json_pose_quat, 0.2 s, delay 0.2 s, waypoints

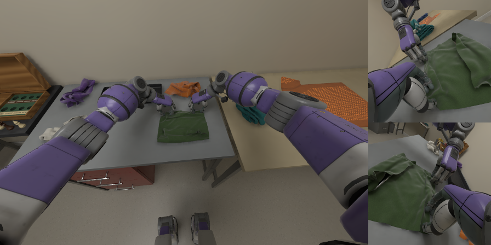R 586 -120 815, 0 0 -100, 18 98 0, 25, tips 15 26 125, 24 67 125, 6 65 125, -10 40 66. L 581 52 814, 0 -1 -100, -17 99 -1, 21, tips 15 -30 123, 23 -67 125, 6 -65 124, -10 -40 65. Base. Head -5 55. Camera 141 -6 1343, 57 -5 -82, -9 -100 0
{"right": {"position": [0.586, -0.120, 0.815], "rotation": [0.001, 0.088, 0.996, -0.001], "gripper": 0.025, "thumb": [0.015, 0.026, 0.125], "index": [0.024, 0.067, 0.125], "middle": [0.006, 0.065, 0.125], "ring": [-0.010, 0.040, 0.066]}, "left": {"position": [0.581, 0.052, 0.814], "rotation": [0.000, -0.085, 0.996, -0.003], "gripper": 0.021, "thumb": [0.015, -0.030, 0.123], "index": [0.023, -0.067, 0.125], "middle": [0.006, -0.065, 0.124], "ring": [-0.010, -0.040, 0.065]}, "base": [0.000, 0.000, 0.000], "head": [-0.086, 0.958]}

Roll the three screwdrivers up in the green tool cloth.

{"right": {"position": [0.584, -0.118, 0.811], "rotation": [-0.001, 0.087, 0.996, 0.001], "gripper": 0.009, "thumb": [0.015, 0.034, 0.125], "index": [0.024, 0.058, 0.126], "middle": [0.006, 0.057, 0.125], "ring": [-0.010, 0.040, 0.065]}, "left": {"position": [0.581, 0.050, 0.812], "rotation": [-0.001, -0.084, 0.996, -0.002], "gripper": 0.000, "thumb": [0.017, -0.047, 0.118], "index": [0.022, -0.055, 0.122], "middle": [0.006, -0.055, 0.122], "ring": [-0.010, -0.040, 0.061]}, "base": [0.000, 0.001, 0.000]}
